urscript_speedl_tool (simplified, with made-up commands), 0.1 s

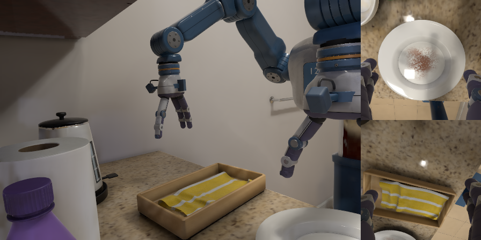R -26 117 677, 2 100 -1, 50 0 87, 126, tips 0 -75 145, 12 74 147, -12 74 147. L 205 140 309, 0 100 0, -58 0 81, 126, tips 0 75 145, 12 -74 147, -12 -74 147. Camera 302, -1 14 99, 100 6 0

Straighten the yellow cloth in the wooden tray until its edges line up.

halt
